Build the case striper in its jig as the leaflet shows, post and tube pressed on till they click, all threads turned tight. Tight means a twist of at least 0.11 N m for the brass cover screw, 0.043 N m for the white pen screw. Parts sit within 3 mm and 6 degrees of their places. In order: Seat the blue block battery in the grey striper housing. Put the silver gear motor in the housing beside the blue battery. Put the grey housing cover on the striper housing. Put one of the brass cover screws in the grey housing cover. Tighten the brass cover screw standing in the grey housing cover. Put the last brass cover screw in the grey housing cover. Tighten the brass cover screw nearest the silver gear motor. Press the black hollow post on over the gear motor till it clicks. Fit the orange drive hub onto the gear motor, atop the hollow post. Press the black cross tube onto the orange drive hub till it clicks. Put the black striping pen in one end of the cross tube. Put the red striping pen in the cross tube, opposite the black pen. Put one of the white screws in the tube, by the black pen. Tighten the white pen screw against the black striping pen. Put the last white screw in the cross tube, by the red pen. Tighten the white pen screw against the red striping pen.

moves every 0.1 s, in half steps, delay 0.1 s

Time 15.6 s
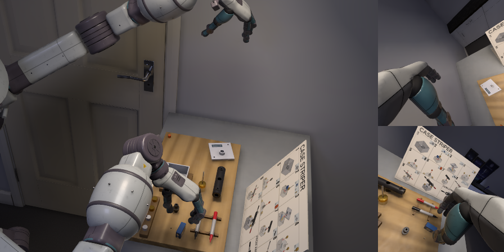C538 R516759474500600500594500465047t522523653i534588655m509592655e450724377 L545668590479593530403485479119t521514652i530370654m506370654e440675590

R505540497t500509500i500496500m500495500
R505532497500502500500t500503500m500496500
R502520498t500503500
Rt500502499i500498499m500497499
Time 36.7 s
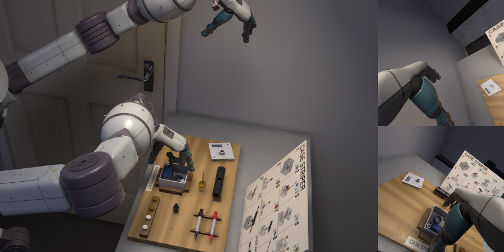C538 R506764532499600500598501481081t521489653i522629653m509554593e464681426 L545668590479593530403485479119t521514652i530370654m506370654e440675590

R498494498504478499500t500511500i500491501
R498496498504472499500t500510500i500489501
R498498498504466499500t500510500i500490500e490508455
R499498496504462499500t500510500i500490500
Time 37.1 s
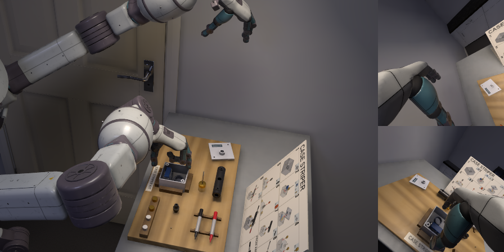C538 R506763531499600502600501498061t522504653i521616655m508554593e463682420 L545668590479593530403485479119t521514652i530370654m506370654e440675590

R499498496504458499500t500511500i500490500
R498498498505456497500t500511500i500490500
R498500498507456497500t500510500i500490500e487522447
R499500496507456497500t500509500i500489500
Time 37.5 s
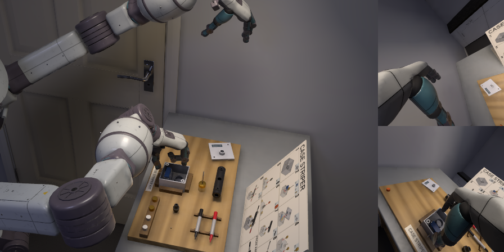C538 R506763531501600504596498528041t522517653i521603655m508554593e461686410 L545668590479593530403485479119t521514652i530370654m506370654e440675590

R499498496505456497500t500508500i501489500
R497500495505456497500t500498500i500499500
R498500498505456497500t500503499i500495499m500500499e489522461
R499500496505456497500t500500499i500497500m500500501
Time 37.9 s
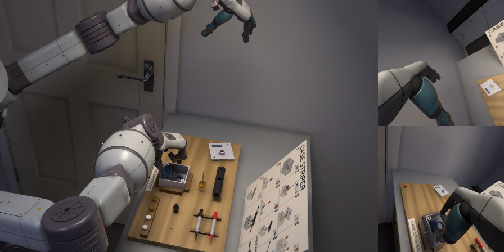C538 R505762530502600507583495556031t522522653i522594655m509554593e458690401 L545668590479593530403485479119t521514652i530370654m506370654e440675590

R498498498505456497500t500504500i500495500m500500501
R499498496505458497500t500500501i500499500
R498500498505460497500t501506500i501494499m500500498e494522477
R498502498505462497500t500501500i500499500m500500499
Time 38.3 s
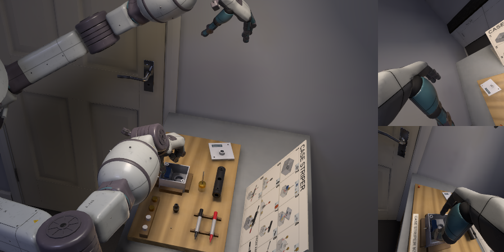C538 R505762530502599510562491578026t521525653i522590654m509554593e456695395 L545668590479593530403485479119t521514652i530370654m506370654e440675590

R500500498505466497500t500502500i500499500
R498500498503468496500t500499500i500501500m500500501
R500500498503472496500
R498498498503474496500
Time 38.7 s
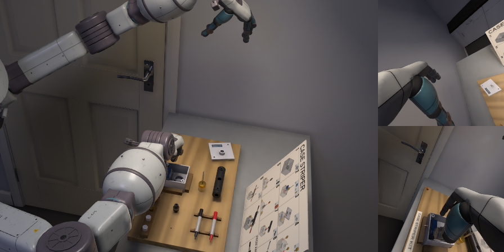C538 R505762529503599513541487590023t522527653i522588654m509554592e456700392 L545668590479593530403485479119t521514652i530370654m506370654e440675590

R500500498502482498500e501512496
R500500500
hold
hold
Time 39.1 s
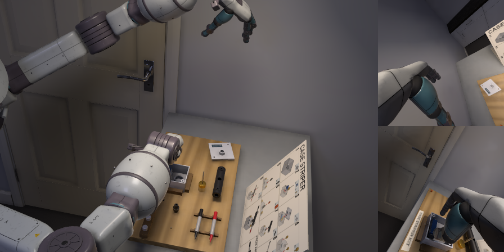C538 R505762529502599515531485594024t522527653i523588654m509554593e457703391 L545668590479593530403485479119t521514652i530370654m506370654e440675590

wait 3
R500502498
hold
R500500498
hold
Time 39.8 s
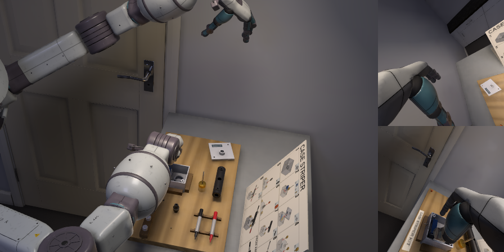C538 R505762529502599515532485594024t522527653i523588654m509554593e456703391 L545668590479593530403485479119t521514652i530370654m506370654e440675590

hold
R498510502500502498500
R496518501501502496500
R496520501501502496500
R498516502
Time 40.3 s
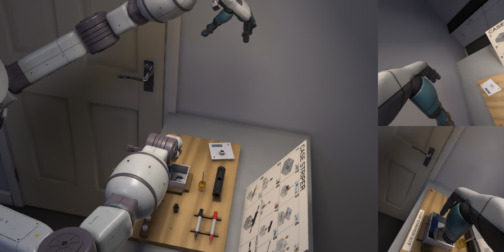C538 R504764529504599515532485593024t522527653i523588654m509554593e456704391 L545668590479593530403485479119t521514652i530370654m506370654e440675590

R498514502500502498500
R498510500
R500508500
R500506500
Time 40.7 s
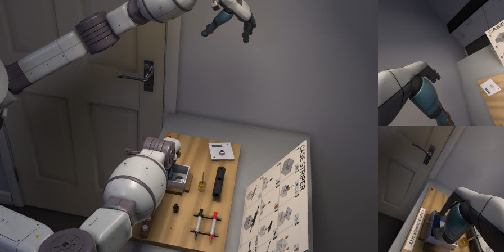C538 R504767529505599515533484593024t522527653i523588654m509554593e456704390 L545668590479593530403485479119t521514652i530370654m506370654e440675590

hold
Rt499500500
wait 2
R502502500
R502502502t500499501
R501502504
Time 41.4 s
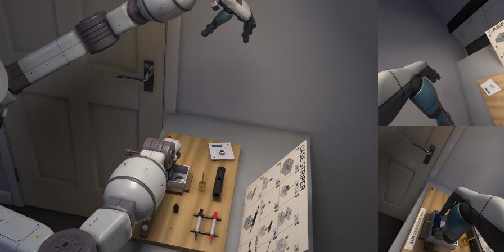C538 R504767529505599515533484593023t521528653i523588654m509554593e457704391 L545668590479593530403485479119t521514652i530370654m506370654e440675590

R501502504
R504502503
hold
R502504502
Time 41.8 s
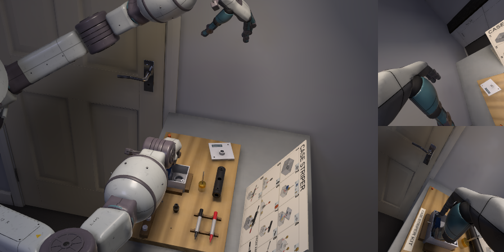C538 R504767530505599515533484593024t522526654i523588654m509554593e457704391 L545668590479593530403485479119t521514652i530370654m506370654e440675590

hold
Rt499501499
hold
Rt500502499
R500498500
R500492500t500503500
R500486500t500503500
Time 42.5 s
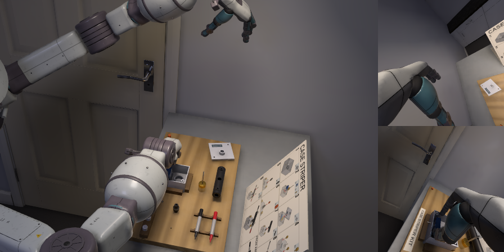C538 R504767530505599515533484593025t521526653i523588654m509554593e457704391 L545668590479593530403485479119t521514652i530370654m506370654e440675590

R500486500
R500490500t500499500
hold
hold
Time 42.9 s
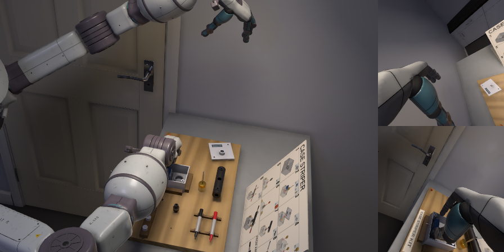C538 R504765530505599515533484593022t521528653i523588654m509554593e457704391 L545668590479593530403485479119t521514652i530370654m506370654e440675590

hold
R500500498496498499500t500495500i499505500
R501500494494494501500t500492500i499508500
R501500494494494501500t500490500i499510500
R501504494493494503500
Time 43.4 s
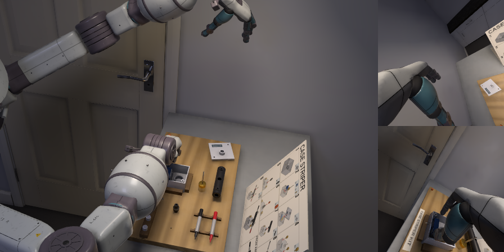C538 R504765530505599513531486594030t521523653i522593654m509554593e457704392 L545668590479593530403485479119t521514652i530370654m506370654e440675590

R503502494493494503500
R503502492493494503500
R501502494496494501500
R501502494494494501500e503496507
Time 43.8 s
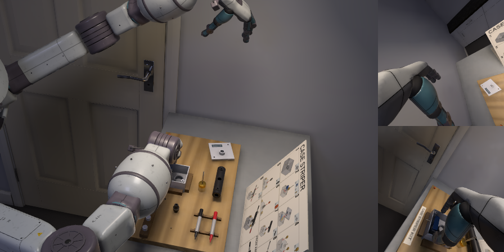C538 R505765528503600509527491596040t521517653i521599654m509554593e458704393 L545668590479593530403485479119t521514652i530370654m506370654e440675590

R501502494493494503500
R503500494493494503500
R501502496
hold
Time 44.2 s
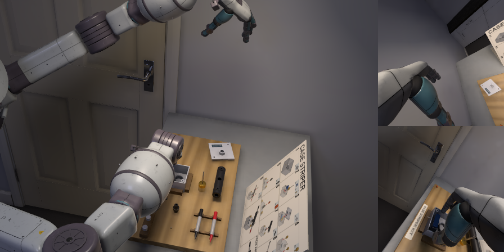C538 R505766527501600505523495597040t521516653i521599654m509554593e458704394 L545668590479593530403485479119t521514652i530370654m506370654e440675590

hold
hold
R500502500t500498500i500502500
R500504500
R500506500502498500500
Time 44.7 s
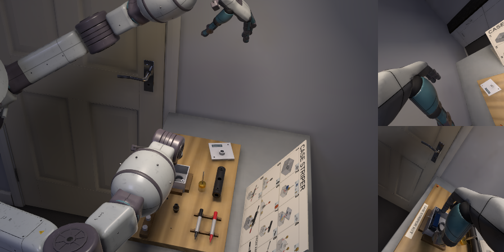C538 R505766526501600504523495597041t521516653i521600654m509554593e458704394 L545668590479593530403485479119t521514652i530370654m506370654e440675590

R500506498
R500506498502498500500
R500504500
R500502502500498500500
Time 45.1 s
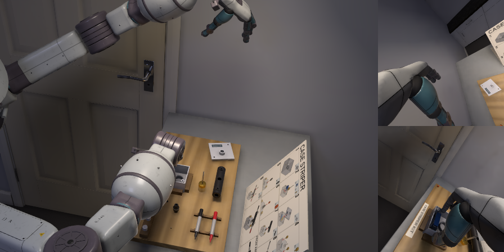C538 R505767526501600506522494597042t521515653i521601654m509554593e458705393 L545668590479593530403485479119t521514652i530370654m506370654e440675590

hold
R500500500
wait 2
R500502500
R500504500
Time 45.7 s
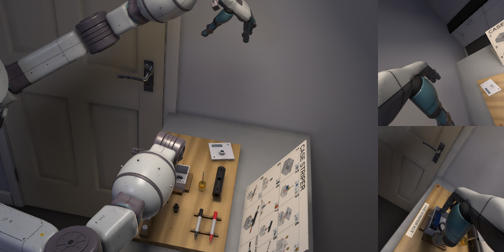C538 R505767526501600505521494598042t521515653i521601654m509554593e459706394 L545668590479593530403485479119t521514652i530370654m506370654e440675590

R500506500
R500506500
R498506500
R498504500
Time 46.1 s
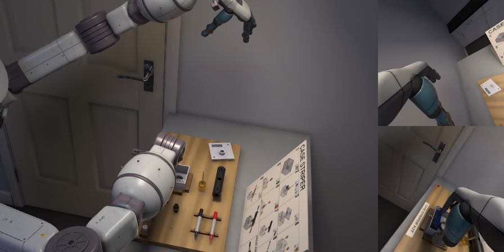C538 R505768526501600505521495598042t521515653i521601654m509554593e459706394 L545668590479593530403485479119t521514652i530370654m506370654e440675590

R500504500
R500506500e500494502
hold
hold
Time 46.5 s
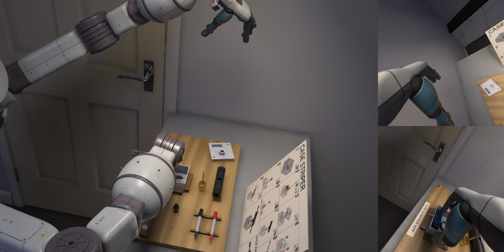C538 R505769526501600505521494598043t521515653i521601654m509554593e459706394 L545668590479593530403485479119t521514652i530370654m506370654e440675590

hold
hold
Rt500503500
Rt500506500
hold
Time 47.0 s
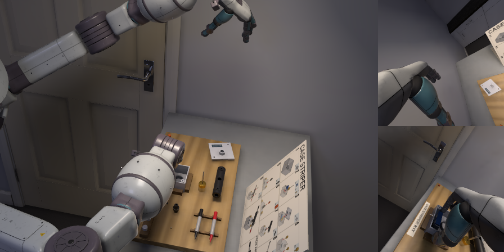C538 R505769526501600506521494598041t521516653i521601654m509554593e459706394 L545668590479593530403485479119t521514652i530370654m506370654e440675590

Rt500504500
Rt500502500i500496500
Rt500508499i501489500m500500497
Rt501515498i502482499m500499496
Rt501517498i502483499m500500496
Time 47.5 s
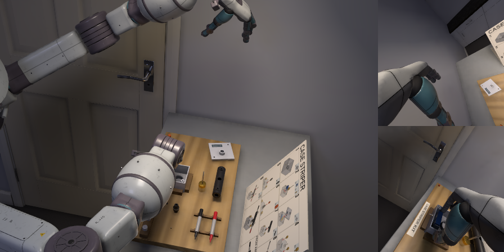C538 R505769526501600506521494598037t521520653i521600654m509554592e459706394 L545668590479593530403485479119t521514652i530370654m506370654e440675590

Rt501519497i502483498m500500496
Ri502482498m500500496
Rm500500496
Rm500500496
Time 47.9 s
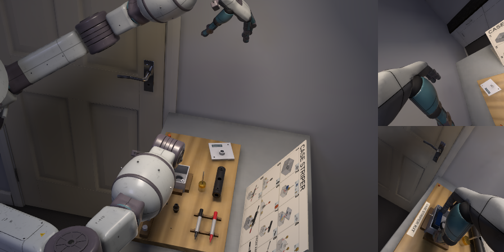C538 R505769526501600506521494598035t521521653i521598655m509554586e459706394 L545668590479593530403485479119t521514652i530370654m506370654e440675590

Rm500500496
Rm500500496
Rm500501497
Rm500501498
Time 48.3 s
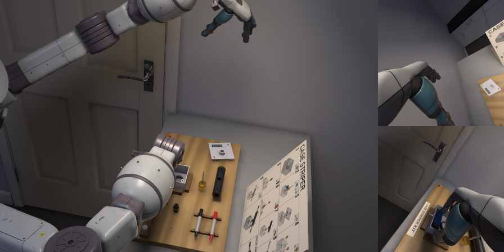C538 R505769526501600506521494598035t521521653i521598655m509554581e459706393 L545668590479593530403485479119t521514652i530370654m506370654e440675590

Rm500501498
Rm500501499
hold
hold
Rt502518497
hold
hold
hold
Rt501518497
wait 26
R500500502
hold
hold
R500500500502500498500
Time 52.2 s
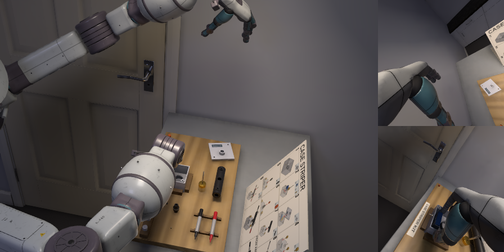C538 R505769526501600506521494598035t521521653i521598655m509556579e459706394 L545668590479593530403485479119t521514652i530370654m506370654e440675590

hold
R500500500504500499500
R500498500
R500498500504500499500
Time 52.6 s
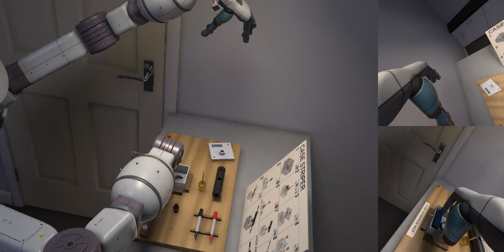C538 R505769526502600508521492597035t521521653i521597655m509556579e458706393 L545668590479593530403485479119t521514652i530370654m506370654e440675590

hold
R500500498504500501500
hold
hold
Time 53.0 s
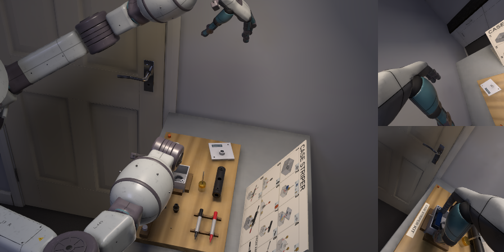C538 R505769526502599510521490597035t521521653i521597655m509556579e458707391 L545668590479593530403485479119t521514652i530370654m506370654e440675590

hold
hold
hold
hold
hold
hold
hold
hold
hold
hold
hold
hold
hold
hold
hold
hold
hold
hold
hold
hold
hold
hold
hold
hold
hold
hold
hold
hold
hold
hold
Rt500518497
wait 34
Rt501518498
hold
hold
hold
hold
hold
hold
hold
hold
hold
hold
hold
R500500500502500498500
R500498498504500499500
R500498498506500499500t501518497
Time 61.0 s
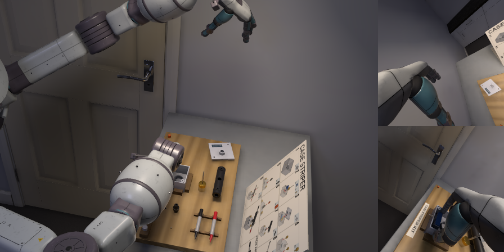C538 R505769526502599511521489597035t521521653i521597655m509556579e457708391 L545668590479593530403485479119t521514652i530370654m506370654e440675590

R500498498506500499500
R500502498504502499500i502485497
R500504498504502499500t501520497i502484497
R500502498504502499500
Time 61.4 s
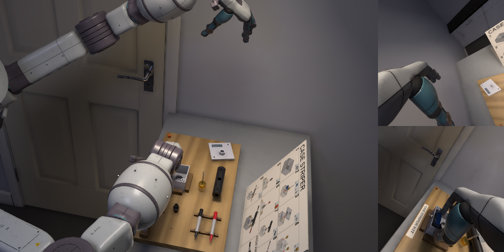C538 R504768526503599515521485597030t521523653i522591654m509556579e456709389 L545668590479593530403485479119t521514652i530370654m506370654e440675590

R500502498506500499500t502519497
R500500498506500499500
R500500498506502499500
R500498500506502499500
